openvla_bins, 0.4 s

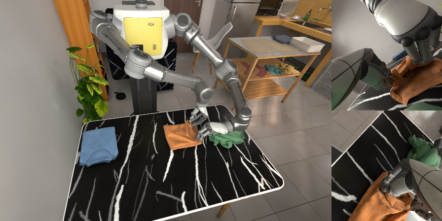R 153 65 934, -58 68 45, 78 32 54, 0, tips 18 46 134, 26 57 136, 3 55 135, -11 50 131. L 181 144 850, -66 64 39, 72 38 58, 0, tips 17 -41 134, 25 -52 135, 7 -52 135, -11 -51 132. Base. Camera 1461, 4 -74 -67

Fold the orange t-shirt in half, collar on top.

133 133 137 128 127 128 0 128 128 128 128 128 128 128 128 128 128 128 128 131 134 134 129 132 124 0 128 128 128 128 128 128 128 128 128 128 128 128 128 128 128
